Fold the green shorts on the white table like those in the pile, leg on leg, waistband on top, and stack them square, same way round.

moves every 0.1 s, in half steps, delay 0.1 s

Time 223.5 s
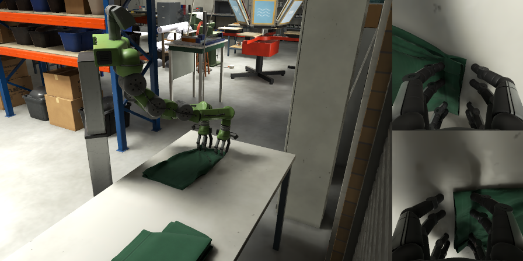C523 R542728689490599496451491413050t519467646i518532647m482533646r482467647e482648656 L516728703502599488549509587050t518533646i518467647m482467647r482534647e438669716

R494508494t500508499i500488498m500488498r500512498 L496508496t501492499i500513498m500512498r500488498
R492508491t500516496i500476493m500476493r500524493 L494508494t500484496i500524494m500523494r500477494
R492506491t500527491i500463485m500464486r500536486 L493506493t500473491i500536486m500535486r500465486
R493504493t500523492i500468487m500470488r500530488 L494504494t500477492i500532487m500530487r500470488
R496500493t500493504i500510506m500511506r500489506 L496502496t500488497i500516495m500514496r500486496
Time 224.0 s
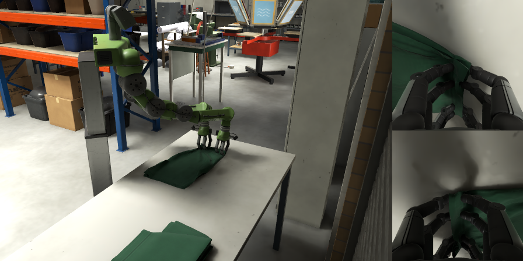C523 R541729688489599496451491413006t519486641i518508639m482508639r482491639e482649655 L516729702502599488549510587007t518514641i518491640m482491640r482509639e438670715

R493502493t500490506i500514509m500511507r500489507 L494504497t500497502i500505501m500506501r500494501
R493506493t500496503i500508506m500505504r500496504 L493506496t500500503i500501502m500502502r500498502
R493506493t500504500i500496500m500494499r500507499 L494506494i500500502r500498501
R492508491t500498501i500505503m500503502r500499501 L494506494t500499501i500499502m500500501r500499501
R493508493t500497501i500505502m500503501r500498501 L494506494
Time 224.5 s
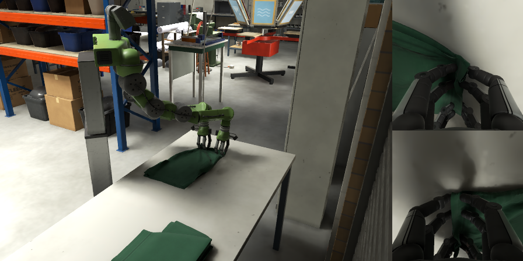C523 R541729687489599496451491413014t519482645i518512644m482514645r482485645e481650654 L515729701502599488549510587006t518514644i518492642m482491643r482511643e437670715

R493508493t500504499i500496499m500494498r500507498 L493508493t500499501i500498502m500498502r500500501
R492508491t500514495i500483493m500480491r500522490 L493508493t500494499i500505499m500506499r500492498
R492508491t500524489i500471484m500468482r500534481 Lt500489496i500512496m500513495r500485494
R494506494t500524488i500469481m500467480r500533479 L494508494t500480491i500524488m500525487r500474486
R493506493m500468480r500533479 L493508493t500478489i500528484m500528483r500470483
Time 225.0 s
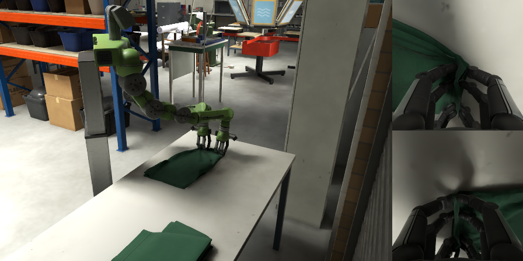C523 R540729686489599496451491413001t519489643i518505642m482508643r482492643e480651653 L515729700502599488549510587003t518512645i518492643m482492644r482510644e437670715

R493506493t500522488i500470481 L493508493t500477487i500531481m500531480r500466479
R493508493m500468479r500533479 L492508494t500476486i500532479m500532478r500465477
R493508493t500522488 L492508494i500533479
R493508490m500467479 L492508494
L492508494
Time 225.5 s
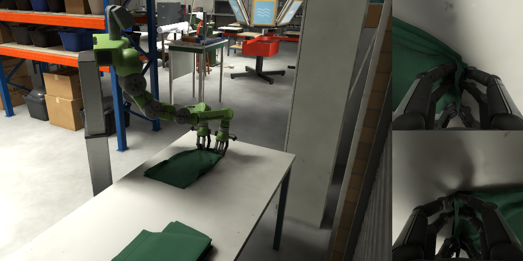C523 R539729685489599496451491413000t518489644i518505642m482508643r482492643e479652653 L514728699502599488549510587001t518509644i518493643m482493643r482509644e436670714

L493510496
Ri500470480r500534478
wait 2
R496498496499502501500 L492500500499500501500
R496488496497502503500 L492492500
R497474494500500503500 L492480500
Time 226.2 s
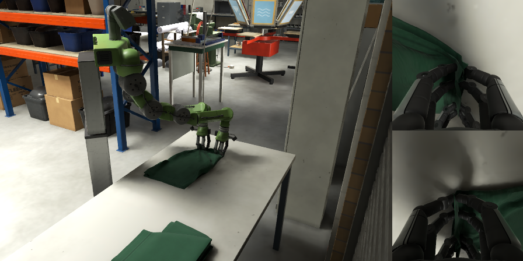C523 R539728684488599496451490414000t518489644i518505642m482507643r482492643e479652652 L514728699502599487549510587001t518510644i518493643m482493643r482509644e436670714

R496462496m500467478 L494466497499500499500
R493454493501500501500 L492456494m500533478
R493454490500500503500 L490456493499500499500
R493458490500500503500 L492458491499500499500
R493464490500500503500 L494464491499500499500
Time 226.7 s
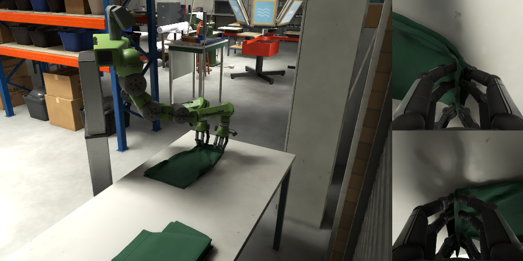C523 R538719682486599496451489414000t518489643i518505642m482508644r482492644e478650651 L512719697503599486549511586000t518510644i518493643m482493643r482509644e434669714

R496476493 L497478494
R497492497501500501500
L497498500
hold
hold
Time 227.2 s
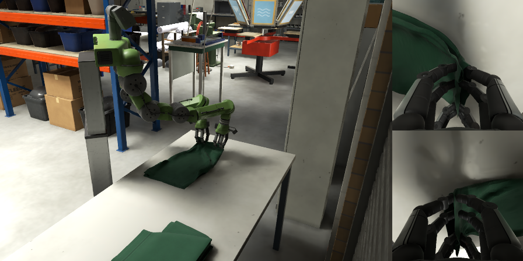C523 R538715681485599497451490414000t518489643i518505642m482508644r482492644e477649650 L512715696504599486549511586000t518510644i518493643m482493643r482509644e434668714

hold
R496488496 L496490496500500497500
R493478490503500500500 L492478491501500496500
R490464484506500500500 L489464486503500494500
R486456477506500500500 L486456480504500496500
R485450473507500499500 L483454474504500496500
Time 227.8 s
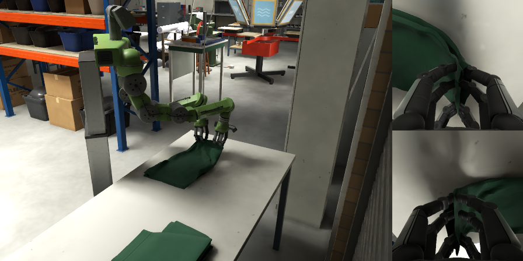C523 R537711680485599499451491413000t518489643i518505642m482508644r482492644e476649648 L511711695506599486549509587000t518510644i518493643m482493643r482509644e433668713

R483454471507502499500 L482454473504500493500
R482456470508502500500 L481456471504500493500
R481458469508500500500 L479458470506500494500
R481460466510498499500 L479460467507500493500
R479464464510500499500 L478464466507500493500
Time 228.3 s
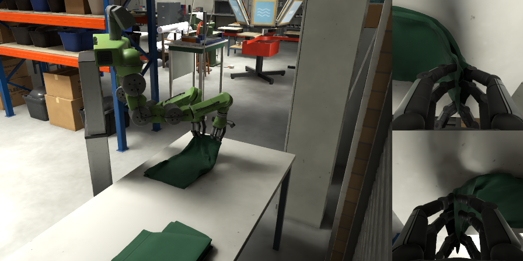C523 R532698672487599507450499413000t518489643i518505642m482507644r482492644e469647642 L506698687512599492550501587000t518510644i518493643m482493643r482509644e430666710

R481470469508500500500 L479472470506500494500
R486480477506500500500 L485480479504500496500
R492490489
L499496499
hold
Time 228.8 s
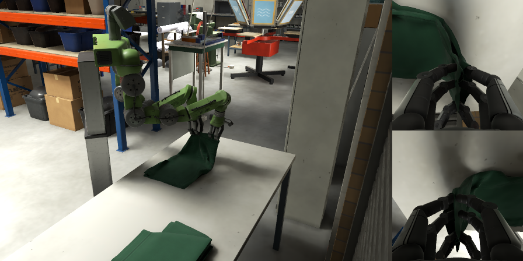C523 R529693666487598513450505413000t518489643i518505642m482507644r482492644e464647637 L503693681517599496549495587000t518510644i518493643m482493643r482509644e427664707

hold
hold
B498498500
B492493500
B483484500
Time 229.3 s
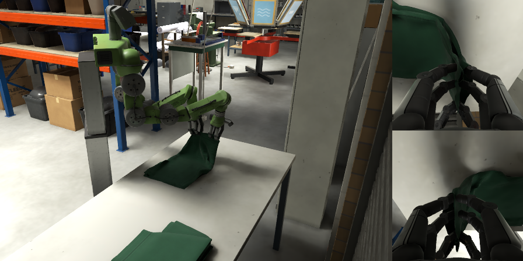C523 R529693666487598512450504413000t518489643i518505642m482507644r482492644e464646636 L503693681516599495549496587000t518510644i518493643m482493643r482509644e427664707

B474476500
B467468500
L493496490 B460462500
B455458500
B452455500
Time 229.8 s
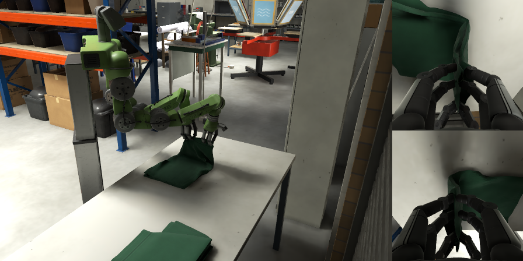C523 R517693647487598512450504413000t518489643i518505642m482507644r482492644e454646619 L492693661516599495549496587000t518510644i518493643m482493643r482509644e417664690

B451454500
B451454500
B453456499
R499498501 B457459499
B462464500
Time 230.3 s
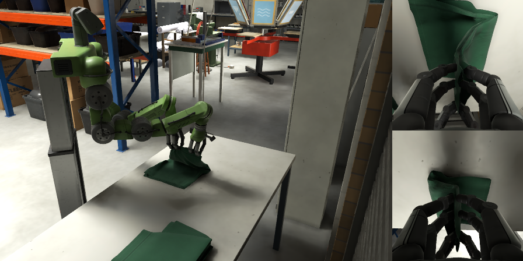C523 R500693616487598513450505413000t518489643i518505642m482507644r482492644e437646590 L475693631516599496549496587000t518510644i518493643m482493643r482509644e400664660

B468470500
B476478500
B485486500
B494494500
hold
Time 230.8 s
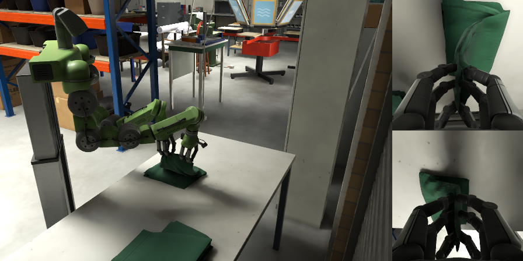C523 R491693601487598513450505413000t518489643i518505642m482507644r482492644e427646572 L465693615517599496549495587000t518510644i518493643m482493643r482509644e390664642

hold
hold
hold
hold
hold
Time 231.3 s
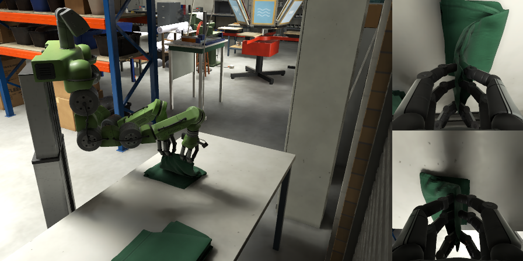C523 R492693601487598512450504413000t518489643i518505642m482507644r482492644e427646571 L466693616516599495549496587000t518510644i518493643m482493643r482509644e390664642

hold
hold
hold
hold
R494504494503500497500 L494504494503500497500
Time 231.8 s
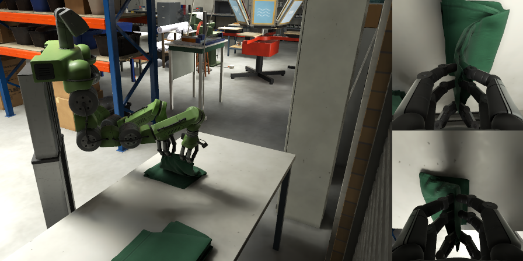C523 R492693601487598512450504413000t518489643i518505642m482507644r482492644e427646571 L466693616516599496549496587000t518510644i518493643m482493643r482509644e390664642

R490514487507500496500 L490512487509500494500
R486524480513500493500 L486522480513500493500
R485530476516500490500 L485530476514500492500
R483538474517500489500 L485538473517500489500
R483544471519500490500 L483544471519500488500
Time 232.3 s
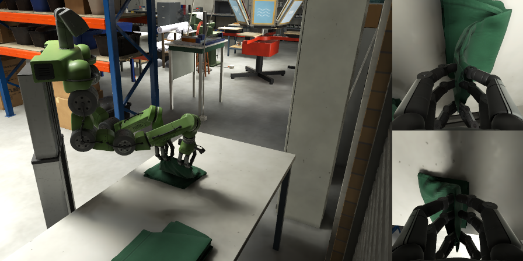C523 R489699597493597522451515414000t518489643i518505642m482507644r482492644e421653567 L464699612522598505549485586000t518510644i518493643m482493643r482509644e387667640

R483548471519500490500t500523488 L481548471519500488500
R483550474517500489500 L482548473517500489500
R482552476514500489500 L482552473516500493500
R482552476513500490500i500469479r500535477 L483554474513500493500
R485552476510502490500t501523487m500466478 L485554476511500495500
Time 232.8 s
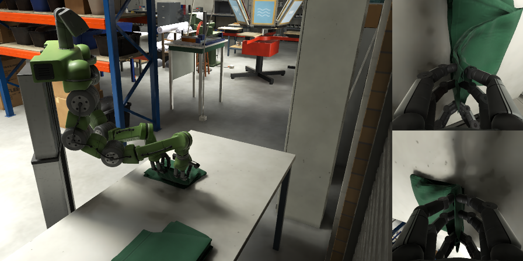C523 R486711591501594535453531417000t518490644i518505643m482507643r482492644e410664561 L460711605529594519547469583000t518510644i518494643m482493643r482509644e381673636

R486550480509502492500 L485550479510500496500
R488542484507500493500e477542494 L488540484507500496500e497502494
R492532489504500496500i500468479m500466477r500535476 L490530490506500497500
R494516494 L493518496
hold
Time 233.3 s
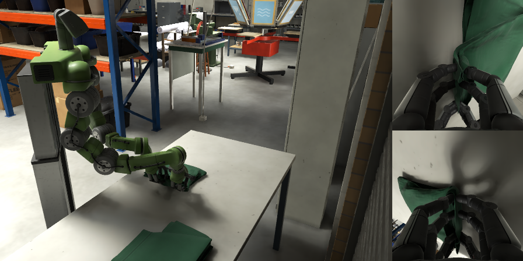C523 R483723586507590542455541421000t518490644i518505643m482507644r482492644e402672559 L458723600533590528545459579000t518510644i518494643m482493643r482509644e380674634

R497500500500500500500
R499498501
hold
R499498501
hold
Re503520500 Le500498500
hold
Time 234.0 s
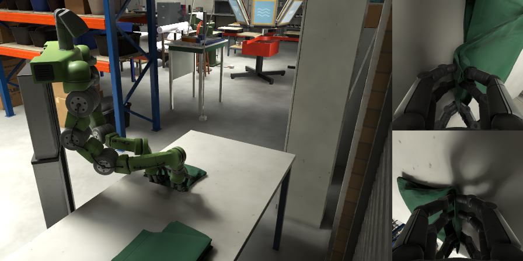C523 R483723585507590542455541421000t518489644i518505643m482507644r482492644e402673559 L457723600533590527546459579000t518510644i518494643m482493643r482509644e380674634

hold
hold
hold
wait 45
R496502496 L496502496
R492506491 L493506490
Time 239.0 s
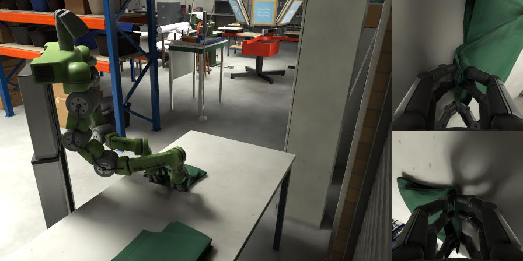C523 R483723585507590542455541421000t518489644i518505643m482507644r482492644e402675559 L457723600533590527546460579000t518510644i518494643m482493643r482509644e380674634

R490508487 L490508487
R490508487i500469479 L490508487m500532479r500466478
R493504490t500518491i500477486m500474485r500527484 L492504491t500482491i500524486m500524486r500473485
Rt500504498i500496498m500493497r500508496 Lt500496498i500505498m500506498r500492497
R497496500499500501500t500494502i500512503m500509502r500492502 L499496501497500500500t500507502i500490503m500491503r500507502
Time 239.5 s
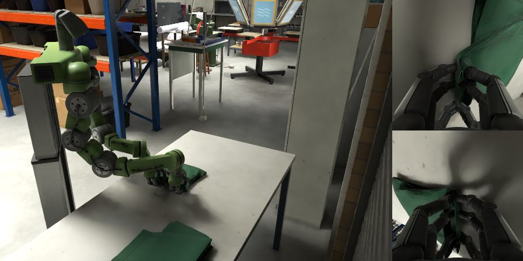C523 R482725583507590542455541421000t518489644i518505643m482507644r482492644e400676558 L456725597533590528546459579000t518510644i518494643m482493643r482509644e379674633

R497494503496500501500i500513503m500510502r500491502 L499494501496500501500i500489503m500490503r500508502
R499492501496500501500t501487502i500520503m500517502r500484502 L497494503496500501500t500513502i500482503m500483503r500514502
R499494501494500503500t501493502i500508502m500507501r500493501 L499494501494500503500t500505501i500492502m500492501r500507501
R499494501494500503500t500492501i500508501m500508501r500492501 L499494501494500503500t500507500i500492500m500492500r500508500
R499494501493500504500t500498500i500502500m500503500r500497500 L499492501493500504500t500502500i500498500m500498500r500503500
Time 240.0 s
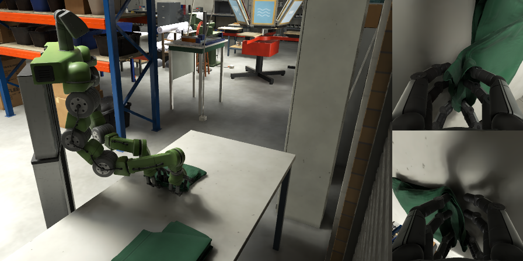C523 R481724582506592540454538419027t519479647i518521646m482521646r482479647e401675559 L456724597531592525546463580026t518521647i518479647m482479647r482520647e379674633

R499494504493500504500t500493500i500507500m500508500r500492500 L499494501493500504500t500507500i500493500m500493500r500507500
R500494506493500504500t500499500i500502500m500502500r500498500 L500496503493500504500t500502500i500497500m500498500r500503500
R500496503493500504500t500494500i500506500m500506500r500494500 L500496506494500503500t500507500i500493500m500493500r500507500
R500496503494500503500t500493500i500507500m500507500r500493500 L500496506494500503500t500507500i500493500m500493500r500507500
hold
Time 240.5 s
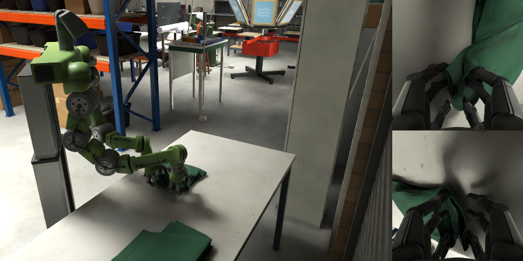C523 R482723583502594534453531417036t519474647i518526647m482526647r482474647e404674559 L456723597528594519547469582037t518527647i518473647m482474647r482527646e380673635

hold
hold
hold
hold
R499488501497500503500 L499488501497500500500
R499478501493500504500 L499478501494500503500
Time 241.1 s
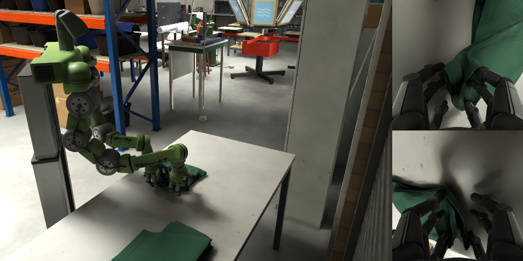C523 R482723583502594533453530417050t519467647i518533647m482533647r482467647e404674559 L456723597527594518548471583050t518533647i518467647m482467647r482532646e380673635

R500466506489500505500 L499468504489500505500
R500462508486500508500t500502500i500498500m500498500r500502500 L501462507486500508500t500498500i500502500m500502500r500498500
R504456513483500508500t500505499i500494499m500494499r500506499 L504458513484500512500t500494499i500509499m500509499r500492499
R507456516482500507500t500502500i500498500m500498500r500502500 L507456516484498512500t500487497i500519495m500519495r500481495
R512462524483500505500t500504499i500494499m500495499r500506499 L512462524486498511500t500477492i500533488m500533488r500467488
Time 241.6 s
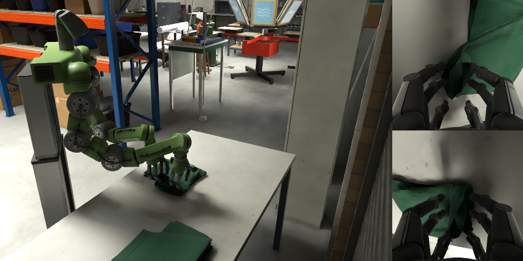C523 R482714584496598521451516414044t519470646i518530646m482530646r482470646e409669561 L457714599520598507549484586042t518529646i518472646m482472646r482529646e381671637

R515472533484500507500t500512497i500483496m500483496r500517496 L515472533487500510500t500475491i500533486m500533486r500467486
R521484541486500505500t500505500i500496500m500496500r500504500 L521486541489500511500t500505503i500490504m500490504r500510504
R522494546487500504500t500505499i500493499m500493499r500507499 L523496544490500510500t500511506i500482509m500484508r500516508
R521502544489500503500t500512497i500484495m500483495r500517495 L523502544493500507500t500511506
R518504538493500501500t500502501i500498501m500498501r500502501 L519504540496500504500t500501502i500496503m500497503r500503503
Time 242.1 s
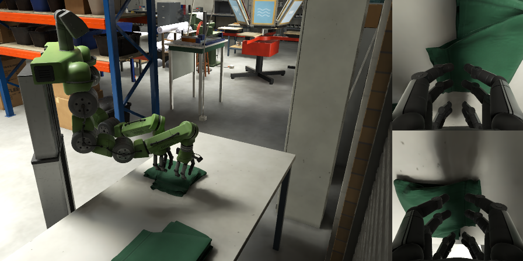C523 R488709593491599508451502413027t519478645i518520645m482521645r482480645e419662567 L462709608511599496549498587022t518521646i518482645m482481645r482519645e386668640

R514504528496500499500t500501502m500501502 L514504528499500504500t500498499i500504499m500504499r500496499
R508502517t500499501i500500501m500500501r500500501 L508502517t500489497i500516495m500516495r500484495
R503500509500500497500t500499501i500504502m500504502r500496502 L503502509t500497499i500503499m500504499r500497499
Rm500502501 Lt500493498i500508497m500509497r500491497
L497498500t500505502i500492503m500492503r500508503
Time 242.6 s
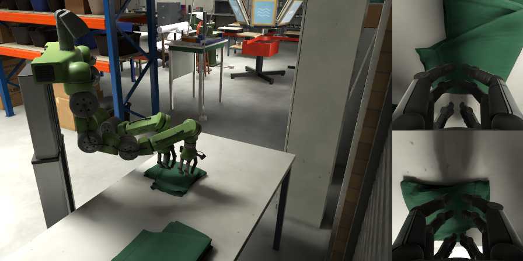C523 R491711599491599505451500413018t519482646i518516646m482516646r482484646e424661571 L465711613509599495550500587010t518515645i518488644m482488644r482512644e389667642

hold
R499498501t500499500i500502500m500502500r500498500 L497498503t500506502i500491503m500491503r500509503
R501498510499500499500 L497498511m500495501
R504498521t500498500i500503500m500503500r500497500 L495498524500500503500t500503500i500496500m500496500r500503500
R508496534496500499500t500497500i500503500m500504500r500497500 L494498540499500504500t500503500i500496500m500496500r500504500
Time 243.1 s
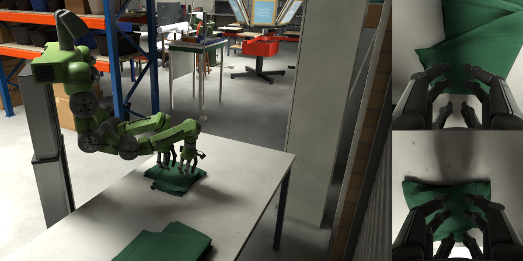C523 R491710600492600504451500413024t519480647i518520647m482520646r482480647e424661572 L465710615509599495550500587023t518520647i518481647m482481647r482519647e389667642

R511496543494500500500m500503500 L491498551499500504500i500497500r500503500
R513496548494500500500t500495500i500505500m500505500r500495500 L492498558497500506500t500505500i500495500m500495500r500505500
R516498551494500500500t500498500i500502500m500502500r500497500 L495496561497500506500t500503500i500497500m500497500r500503500
R516498551494500497500t500494500i500506500m500506500r500494500 L496498562497500506500t500506500i500494500m500494500r500506500
R519496551494500497500t500498500i500502500m500502500r500498500 L498498561499500504500t500502500i500498500m500498500r500503500
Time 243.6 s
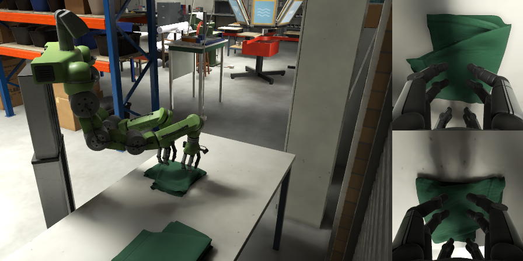C523 R495710612491600499451495413033t519475647i518525647m482525646r482475647e430658579 L463710628504600492549505587034t518525646i518475647m482475647r482525647e387667647

R519498548494500500500t500493500i500507500m500507500r500493500 L498500561498500507500t500506500i500494500m500494500r500507500
R522500548494500500500t500498500i500502500m500502500r500498500 L500500561497500506500t500502500i500497500m500497500r500503500
R523506547493500498500t500493500i500507500m500507500r500493500 L505504562497500506500t500507500i500493500m500493500r500507500
R523508547493500498500t500498500i500502500m500502500r500498500 L505510559496500507500t500502500i500498500m500498500r500502500
R522512543493500501500t500493500i500507500m500507500r500493500 L506512555496500507500t500507500i500493500m500493500r500507500
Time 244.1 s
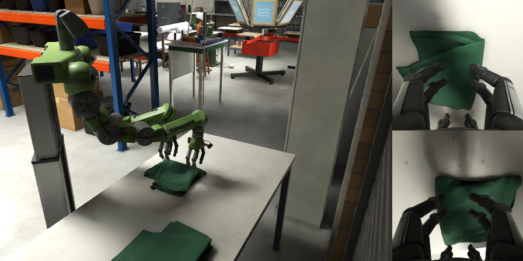C523 R501711624492599493451490414047t519468647i518531647m482531647r482469647e439652589 L464711644499599489549510586047t518532647i518468647m482468647r482532647e389666652

R521512538494500500500t500498500i500503500m500502500r500498500 L506514550496500504500t500502500i500497500m500497500r500502500
R517510531496500499500t500494500i500507500m500507500r500494500 L506512541497500503500t500506500i500494500m500494500r500506500
R512508521 L504510530497500503500i500496500
R504502510499500499500m500504500 L500504514
Lm500498500
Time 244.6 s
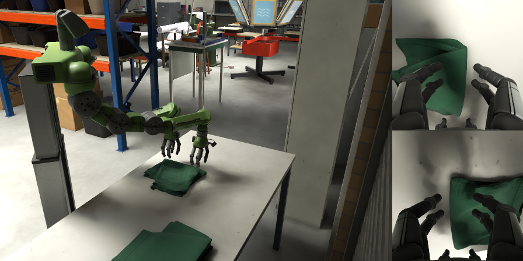C523 R506714632491599488451485414059t519462647i518537647m482537647r482463647e447643598 L466714655495599485549515586059t518538647i518463647m482463647r482537647e393665657

hold
hold
hold
L500498500
hold
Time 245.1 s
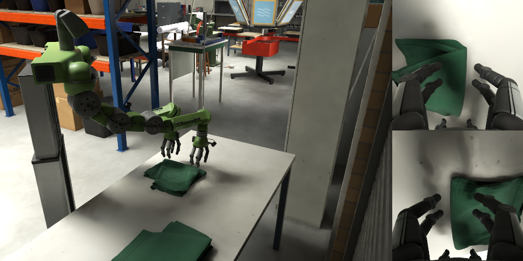C523 R506714633491599488451485414062t519461647i518539647m482539646r482462647e447642598 L466714655495599485549515586061t518539647i518462647m482461647r482539647e393665657

R497498497
hold
hold
R497500497 L499502499
R497506497 L499506499
R497510497 L499510499
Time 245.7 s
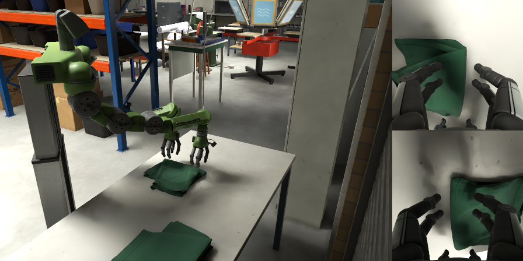C523 R506715632491599488451485414062t519461647i518539647m482539646r482462647e447642598 L466715655495599486549515586061t518539647i518462647m482461647r482539647e393665657

R499510499 L499510499
R499508499 L497510500
R496510499 L497510500
R496510499 L499510499
R496510499 L499510499
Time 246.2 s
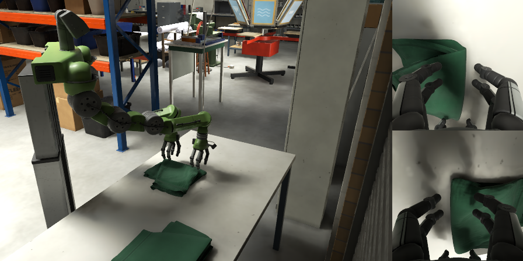C523 R506718633491599488451485414062t519461647i518539647m482539646r482462647e447642599 L466718656495599485549515586061t518539647i518462647m482461647r482539647e393667657

R497510497 L497512500
R497510497 L497512500
R497510497 L499510499
R499508499 L499510499
R496508499 L499510499
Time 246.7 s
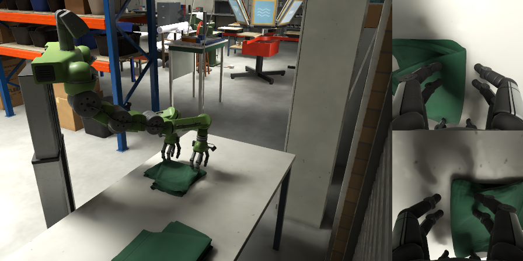C523 R506721632491599488451485414062t519461647i518539647m482539646r482462647e448642599 L466721656495599485549515586061t518539647i518462647m482461647r482539647e393668657

R496510499 L499510499
R496510499e508480506 L499510499e503514500
R497508497e511476506 L499510499
R497508497e511482506 L499510499e503504500
R497510497 L497510500
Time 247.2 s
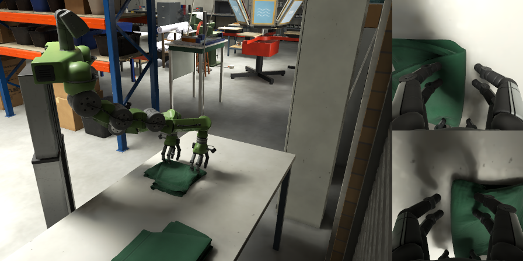C523 R506724633491599488451485414062t519461647i518539647m482539646r482462647e449639600 L466724655495599486549515586061t518539647i518462647m482461647r482539647e393670657

R496510499 L497510500
R496508499e513468507 L499508499
R494506497e513462507 L499508499
R494504497e504486501 L499508499
R494504497e496512496 L499506499
